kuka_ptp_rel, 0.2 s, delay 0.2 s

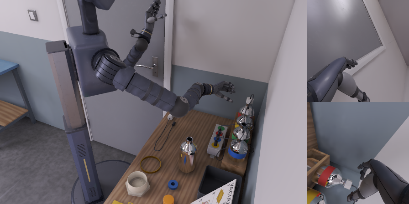R joints 55 29 -76 73 -24 -51 19, 752 -233 252, 67 -69 -28, 73 69 5, 64, tips 15 -2 125, 18 98 126, 6 55 105, -14 54 107, -27 64 107. L joints 30 12 -40 133 -86 -56 141, 450 108 694, 69 -35 64, -2 -88 -47, 96, tips 15 12 123, 21 -106 124, 4 -106 125, -13 -107 122, -28 -104 102. Torso joints 795. Base. Camera -112 -1081 987, 33 75 -57, 92 -40 0

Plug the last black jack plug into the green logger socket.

R: GRIP(70.5)
R: SET_middle({middle_x 0.9, middle_y 0.3, middle_z -1.1})
R: SET_ring({ring_x 0.2, ring_y 0.1, ring_z -1.9})
R: SET_little({little_x -0.1, little_y 1.1, little_z -2.8})
